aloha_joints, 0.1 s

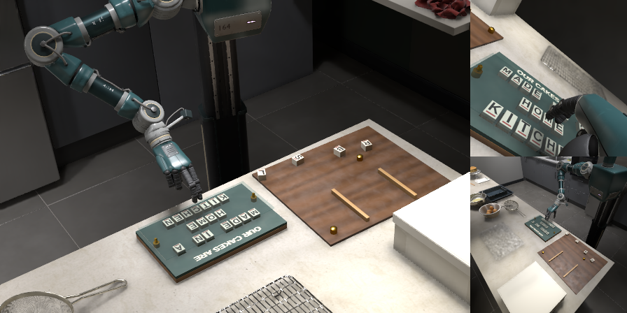R joints 39 82 -97 129 -29 -38 101, 362 -227 71, 23 7 -97, 94 25 24, 90, tips 15 -4 125, 24 98 126, 6 102 126, -10 40 66, -21 39 60. Torso joints 890. Base. Camera 1938 -491 1268, -80 20 -57, 29 95 -7
[0.684, 1.425, -1.695, 2.247, -0.508, -0.671, 1.766, 0.93, 0.015, -0.004, 0.125, 0.024, 0.098, 0.126, 0.006, 0.102, 0.126, -0.010, 0.040, 0.066, -0.021, 0.039, 0.060, 0.890, 0.000, 0.000, 0.000]

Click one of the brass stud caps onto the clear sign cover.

[0.708, 1.409, -1.684, 2.319, -0.403, -0.739, 1.666, 0.74, 0.015, 0.005, 0.125, 0.024, 0.087, 0.126, 0.006, 0.091, 0.126, -0.010, 0.040, 0.066, -0.021, 0.039, 0.059, 0.890, 0.000, 0.000, 0.000]
